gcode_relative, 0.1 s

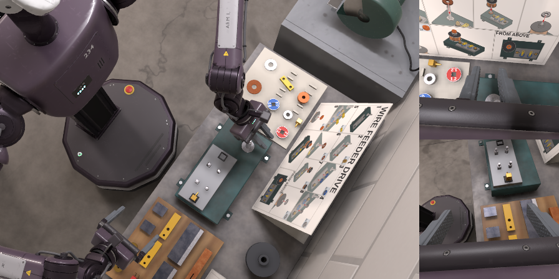R 446 -243 203, 5 72 -69, 100 -7 0, 110. L 600 158 159, 66 0 -76, 0 -100 0, 26. Base. Camera 633 -167 1401, -13 18 -97, 82 57 0

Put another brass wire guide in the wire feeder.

T2 G91 G1 X7.2 Y21.0 Z-6.7 A0.2 B0.2 C0.0 S26.0
